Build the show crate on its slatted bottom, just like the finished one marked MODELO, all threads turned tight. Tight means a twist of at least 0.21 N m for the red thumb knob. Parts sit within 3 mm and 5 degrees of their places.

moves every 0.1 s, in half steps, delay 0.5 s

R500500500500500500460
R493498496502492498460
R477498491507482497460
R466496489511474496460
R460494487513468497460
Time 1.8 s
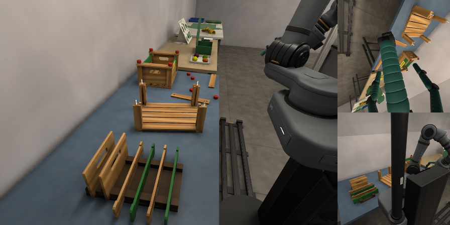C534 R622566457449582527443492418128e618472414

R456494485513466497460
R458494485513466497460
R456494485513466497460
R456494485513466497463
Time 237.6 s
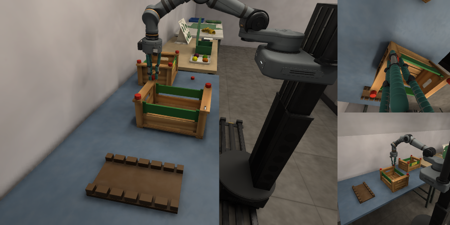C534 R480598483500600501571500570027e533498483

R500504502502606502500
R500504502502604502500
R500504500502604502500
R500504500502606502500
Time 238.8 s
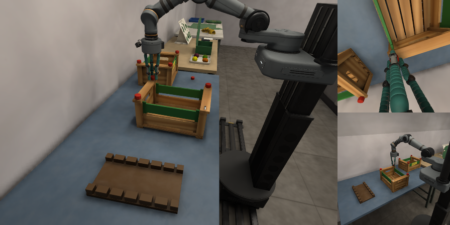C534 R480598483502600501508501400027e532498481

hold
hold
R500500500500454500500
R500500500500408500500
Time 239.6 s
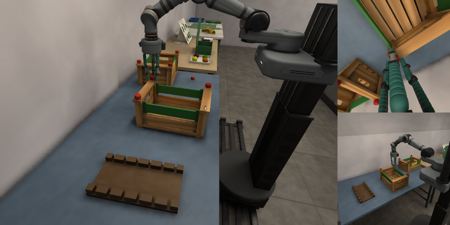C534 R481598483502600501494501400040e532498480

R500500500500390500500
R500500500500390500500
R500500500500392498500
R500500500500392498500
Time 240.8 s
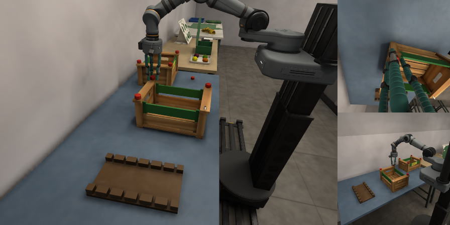C534 R480598483498600501557500582040e534498483

R502500500500390500500
R500498500500392500500
R500500500502392498500
R500502500502392498500
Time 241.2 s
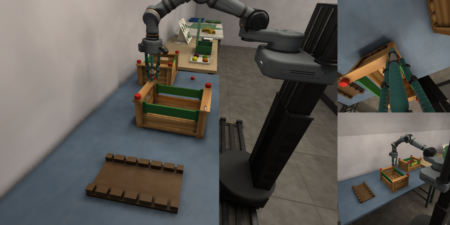C534 R480599483499600499477500597040e534499485

R500502500500390500500
R500500500500390500500
R500500500500392498500
R500500498500392498500
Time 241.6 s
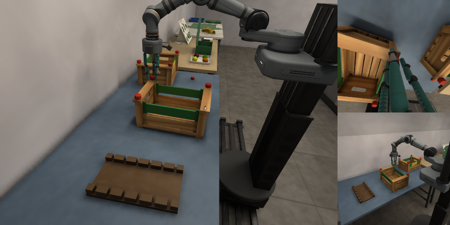C534 R481598483500600499413500549040e534500485

R500500500500392500500
R502500502500398500500
R502500502502436500500
R500500500
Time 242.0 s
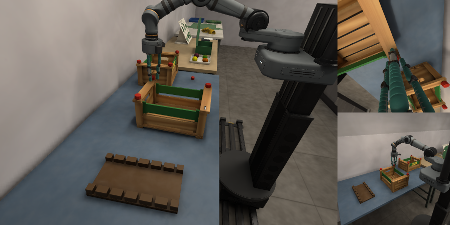C534 R481599483501600499403501478040e534501486

R498500498500498500500
R498500500500500500460
R500500500
hold
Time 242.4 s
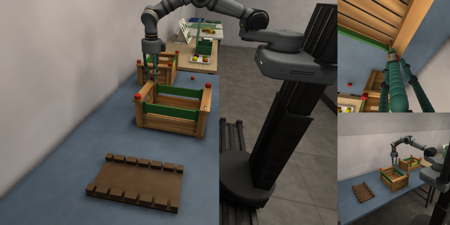C534 R481599483502600501447501415040e534502485

hold
hold
hold
hold
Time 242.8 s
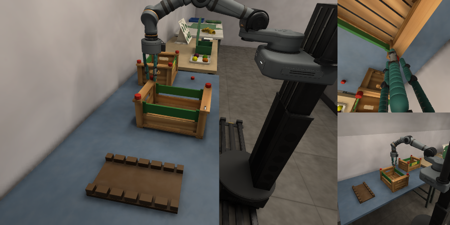C534 R480599483502600501449501414032e534502485

hold
R500500500500508500500
R500500500498548500500
R500500500498588500500
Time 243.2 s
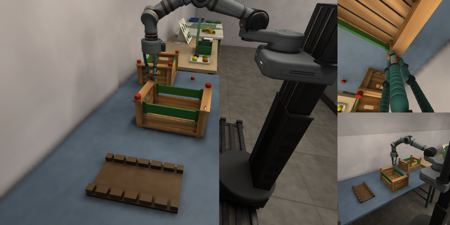C534 R480599483501600501448502414028e534502485

R500500500500606502500e501500504
R500500500500608502500
R500500500498608502500
R500500500498610502500
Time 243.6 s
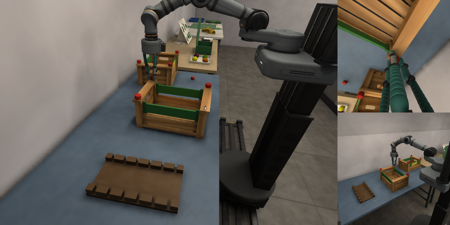C534 R480599483502600501442501418027e534502485

R500500500500610502500
R500500500500610502500
R500500500500610502500
R500500500500608502500
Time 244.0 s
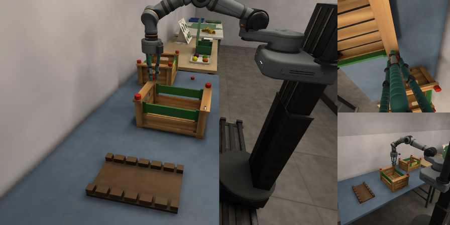C534 R480599483501600500401501484027e534502485

R500500500500608502500
R500500500500610502500
R500500500499610504500e505494503
R500500500499610504500
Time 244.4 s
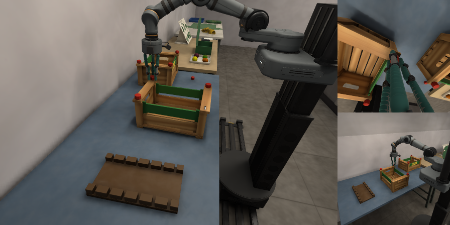C534 R480599483501600499422501563027e534501485

R500500500502608502500
R500500500502608502500
R500500500502608502500
R500500500502608502500
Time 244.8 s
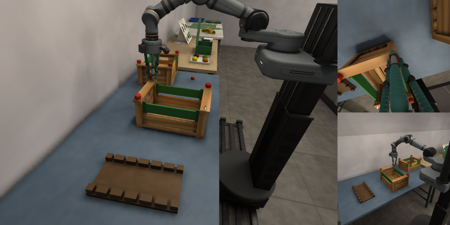C534 R480599483500600500494500600027e534500484

R500500500502610502500
R500500500502610502500
R500500500502608502500
R500500500502608502500
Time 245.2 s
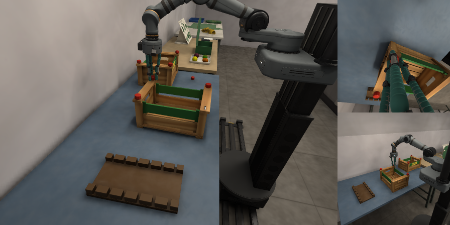C534 R481599483500600500570500572027e534499484

R500500500502608500500
R500500500502608500500
R500500500502610500500
R500500500502610500500
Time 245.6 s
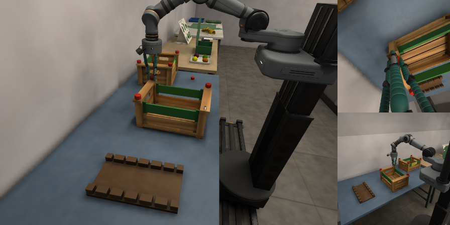C534 R481599483500600501600500496027e533498483

R500500500502610500500
R500500500502602500512e500504500
R500500500502562500500
R500500500500520500500
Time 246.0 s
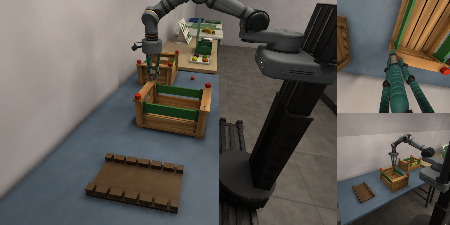C534 R481599483501600501565500424027e532498482

hold
hold
hold
hold
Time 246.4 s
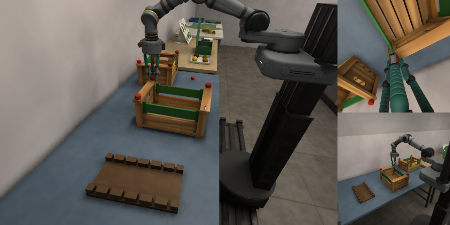C534 R480599483501600501493501400031e532498481

R500500500502454500500
R500500500502408500500
R500500500500392498500
R500500502500392498500
R500500500500390500500
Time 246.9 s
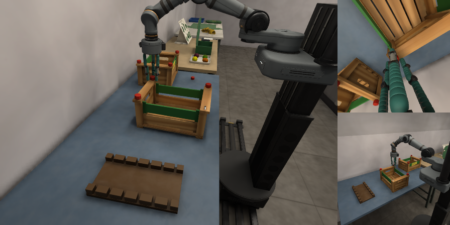C534 R481599483501600501490501400040e532498481

R500500500500390500500
R500500500500392500500
R500500502500392500500
R500500500500392500500
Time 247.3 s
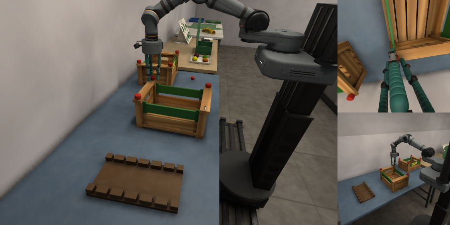C534 R481599483501600502543501410040e532499481

R500500500500390498500
R500500500500390498500
R500500498500392500500
R500500500500392500500
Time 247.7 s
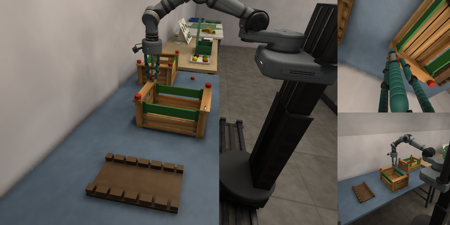C534 R481599483499600502598501482040e533498482

R500500500500390500500
R500500500500392498500
R500500500500392498500
R500500500500390500500
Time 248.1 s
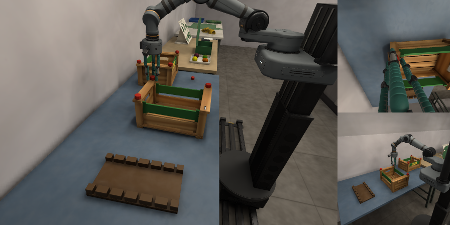C534 R480599483499600501579500561040e534498483

R500500500500390500500
R500500500500392500500
R500500500500392498500
R500500500502390498500
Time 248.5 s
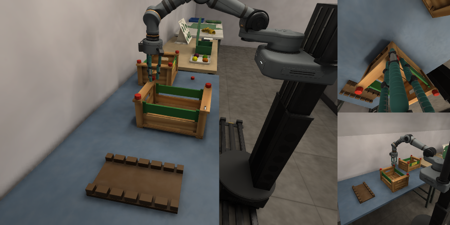C534 R481599483499600500519500598040e534499484

R500500500502390500500
R502500500500392500500
R500500500500392498500
R500502500500390498500
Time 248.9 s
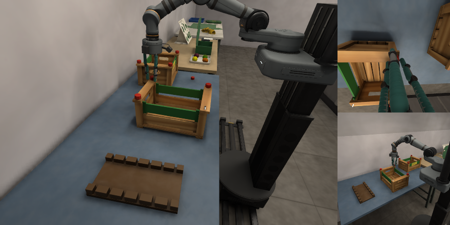C534 R481599483499600499440500580040e534500485

R500502500500392500500
R500500500500390500500
R500498500500398500500
R498500500500438500500
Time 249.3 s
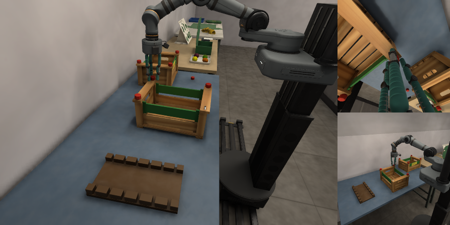C534 R481599483500600499400500509040e534501485

R500500500502478500500
hold
R500500500500502500460
hold
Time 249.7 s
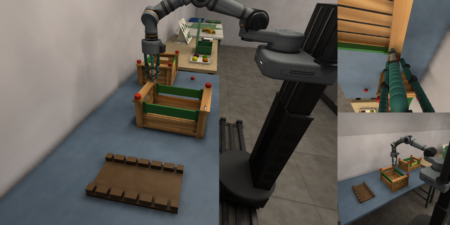C534 R481599483502600500433501425040e534502485

hold
R500500500
hold
hold
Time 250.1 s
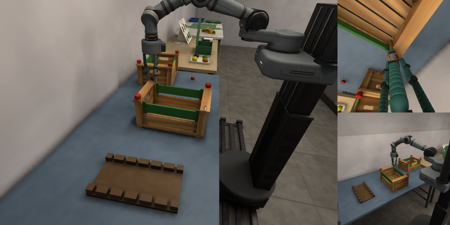C534 R481599483501600501449501414040e534502485

hold
hold
R500500500500506500500e501508504
R500500500500546500500
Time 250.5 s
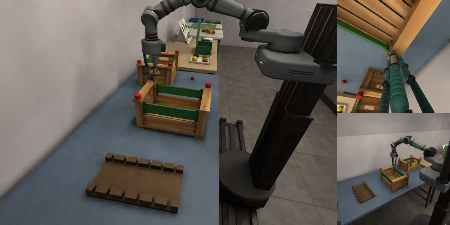C534 R480599483501600501448501415028e533502485

R500500500500588500500
R500500500500606500500
R500500500500608502500
R500500500500608502500
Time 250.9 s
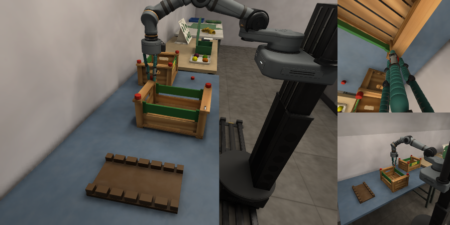C534 R480599483502600501447501415027e534503485

R500500500500610502500
R500500500500610502500
R500500500500608502500
R500500500500608502500
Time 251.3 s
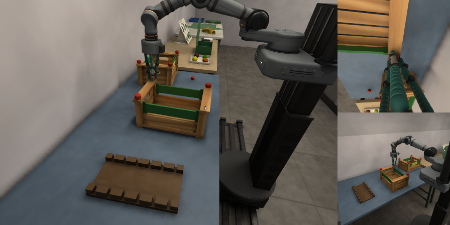C534 R480599483502600500411502455027e534503485

R500500500500610502500
R500500500500610502500
R500500500500610502500e506494501
R500500500500608502500
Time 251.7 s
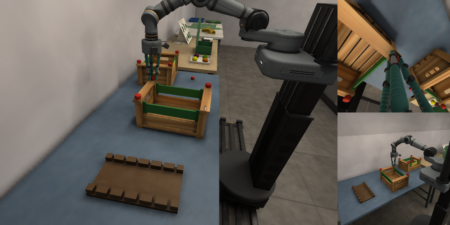C534 R480599483501600499407501536027e534501485

R500500500502608502500
R500500500502610502500
R500500500502610502500
R500500500502608502500
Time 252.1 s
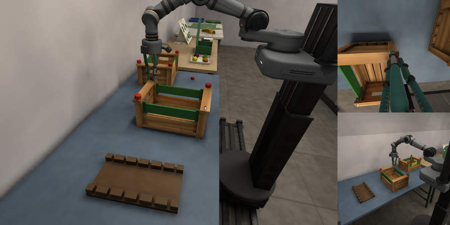C534 R481599483500600499464501593027e533500485

R500500500502608502500
R500500500502610502500
R500500500502610502500
R500500500502608500500
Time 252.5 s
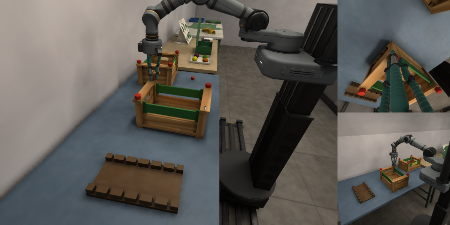C534 R481599483500600500545500590027e534499484

R500500500502608500500e499502496
R500500500502608500500
R500500500502608500500
R500500500502610500500
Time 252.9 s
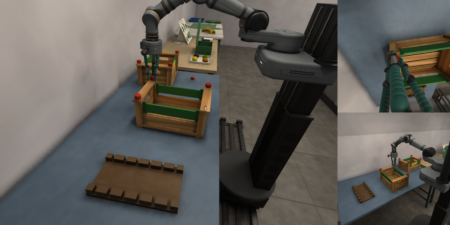C534 R481599483500600500599500517027e533498483

R500500500502610500500
R500500500502608500500
R500500500500602500512
R500500500500562500500
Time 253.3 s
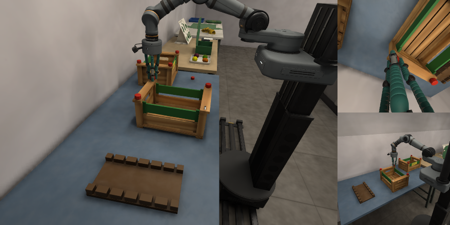C534 R481599483500600501585500447027e533499482

R500500500502520498500
hold
R500500500500500500500
hold
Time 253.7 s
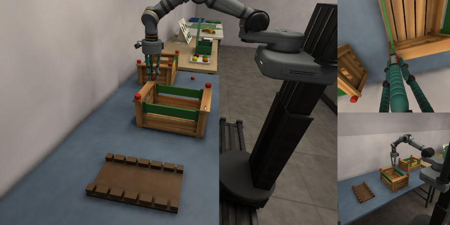C534 R481599483501600501518501402027e532498481

hold
hold
R500500500500454500500
R500500500500408500500
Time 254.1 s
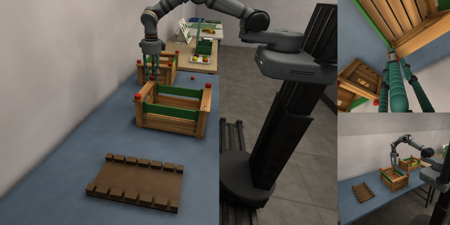C534 R480599483502600501490502401040e532499480

R500500500500394500500
R500500500500394500500
R500500500500394500500
R500500502502394500500
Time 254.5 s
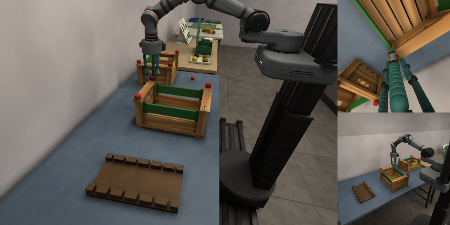C534 R481599483501600501494501400039e532498481

R500500500502394498500
R500500500500392498500
R500500500500392500500e505504513
R500500500500394500500
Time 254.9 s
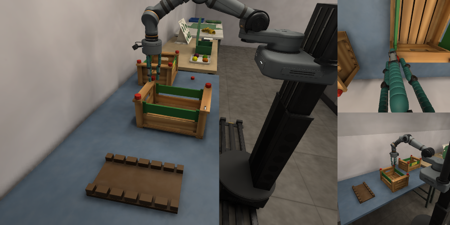C534 R481599483501600502560501420039e532498481

R500500500500394498500
R498500500500392498500
R500500498500392500500
R500500500498394500500
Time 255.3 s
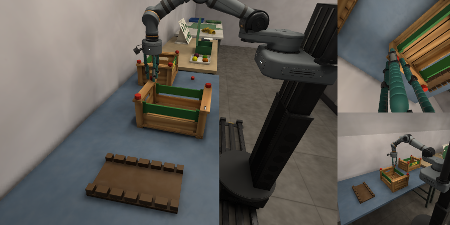C534 R481599483500600502599501490039e533498482

R502500502500394498500
R500500502500394498500
R498500498500392500500
R500500500500392500500
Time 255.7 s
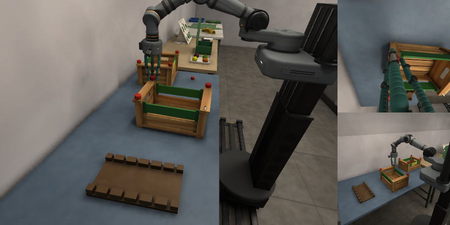C534 R480599483499600502575500566039e534499483

R502500500500392498500
R500500500500392498500
R500500500500394500500
R500500500500400500500
